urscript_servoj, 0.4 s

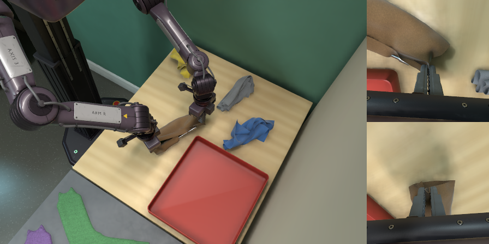R joints 56 29 -102 72 -49 -13 63, 441 -125 848, 0 14 -99, -91 40 6, 9. L joints 26 -1 -23 47 -22 -64 37, 545 75 842, 8 -5 -100, 9 100 -4, 2. Torso joints 946. Base. Camera 799 -510 1957, -24 42 -88, 85 53 2
servoj([0.9861, 0.4996, -1.7748, 1.2524, -0.8480, -0.2246, 1.0918]) # right
rq_move(234) # right
servoj([0.4523, -0.0202, -0.3928, 0.8236, -0.3859, -1.1220, 0.6426]) # left
rq_move(251) # left
set_torso([0.946])
set_base([0.000, 0.000, 0.0000])

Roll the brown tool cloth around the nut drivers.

servoj([0.9901, 0.5192, -1.7701, 1.2977, -0.8577, -0.2436, 1.1094]) # right
rq_move(243) # right
servoj([0.4148, -0.0064, -0.3808, 0.9002, -0.4058, -1.1589, 0.6548]) # left
rq_move(255) # left
set_base([0.000, 0.000, 0.0001])
